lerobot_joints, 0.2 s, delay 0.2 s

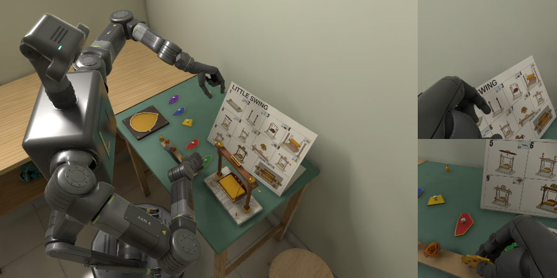R joints 55 27 -99 109 -157 34 -93, 304 101 54, -30 49 -82, 86 51 0, 0, tips 15 40 124, 25 53 126, 6 53 125, -10 40 63, -21 39 57. L joints 81 76 -77 135 -132 53 -86, 440 205 332, 28 -50 -82, -96 -22 -19, 19, tips 16 -23 124, 15 -71 126, 6 -43 74, -10 -40 66, -21 -39 60. Torso joints 354. Base. Camera 297 -648 1110, 9 63 -77, 99 -13 0
{"right_j1.pos": 54.7, "right_j2.pos": 26.9, "right_j3.pos": -98.8, "right_j4.pos": 109.0, "right_j5.pos": -156.7, "right_j6.pos": 34.5, "right_j7.pos": -93.4, "right_grip.pos": 0, "right_thumb_x.pos": 15.2, "right_thumb_y.pos": 39.5, "right_thumb_z.pos": 124.4, "right_index_x.pos": 24.6, "right_index_y.pos": 52.5, "right_index_z.pos": 126.2, "right_middle_x.pos": 6.0, "right_middle_y.pos": 53.4, "right_middle_z.pos": 124.7, "right_ring_x.pos": -9.7, "right_ring_y.pos": 40.0, "right_ring_z.pos": 63.1, "right_little_x.pos": -20.8, "right_little_y.pos": 39.2, "right_little_z.pos": 56.8, "left_j1.pos": 80.7, "left_j2.pos": 76.2, "left_j3.pos": -77.3, "left_j4.pos": 134.9, "left_j5.pos": -132.3, "left_j6.pos": 52.9, "left_j7.pos": -86.4, "left_grip.pos": 20, "left_thumb_x.pos": 15.5, "left_thumb_y.pos": -23.2, "left_thumb_z.pos": 124.4, "left_index_x.pos": 14.9, "left_index_y.pos": -71.1, "left_index_z.pos": 125.6, "left_middle_x.pos": 6.1, "left_middle_y.pos": -43.4, "left_middle_z.pos": 73.7, "left_ring_x.pos": -9.8, "left_ring_y.pos": -40.1, "left_ring_z.pos": 65.9, "left_little_x.pos": -21.0, "left_little_y.pos": -38.8, "left_little_z.pos": 60.1, "t1.pos": 354.1, "forward.pos": 0.0, "left.pos": 0.0, "turn_left.pos": 0.0}

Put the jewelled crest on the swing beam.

{"right_j1.pos": 55.0, "right_j2.pos": 27.1, "right_j3.pos": -98.4, "right_j4.pos": 110.1, "right_j5.pos": -156.7, "right_j6.pos": 35.6, "right_j7.pos": -93.1, "right_grip.pos": 0, "right_thumb_x.pos": 16.3, "right_thumb_y.pos": 52.4, "right_thumb_z.pos": 119.4, "right_index_x.pos": 22.1, "right_index_y.pos": 43.9, "right_index_z.pos": 123.0, "right_middle_x.pos": 5.9, "right_middle_y.pos": 49.6, "right_middle_z.pos": 122.9, "right_ring_x.pos": -9.7, "right_ring_y.pos": 40.0, "right_ring_z.pos": 59.0, "right_little_x.pos": -20.8, "right_little_y.pos": 39.9, "right_little_z.pos": 53.3, "left_j1.pos": 80.7, "left_j2.pos": 76.2, "left_j3.pos": -77.3, "left_j4.pos": 134.9, "left_j5.pos": -132.3, "left_j6.pos": 52.9, "left_j7.pos": -86.4, "left_grip.pos": 20, "left_thumb_x.pos": 15.5, "left_thumb_y.pos": -23.7, "left_thumb_z.pos": 124.3, "left_index_x.pos": 14.9, "left_index_y.pos": -71.0, "left_index_z.pos": 125.6, "left_middle_x.pos": 6.0, "left_middle_y.pos": -43.5, "left_middle_z.pos": 73.8, "left_ring_x.pos": -9.7, "left_ring_y.pos": -39.7, "left_ring_z.pos": 65.5, "left_little_x.pos": -20.8, "left_little_y.pos": -38.7, "left_little_z.pos": 60.1, "t1.pos": 354.1, "forward.pos": 0.0, "left.pos": -0.1, "turn_left.pos": 0.0}
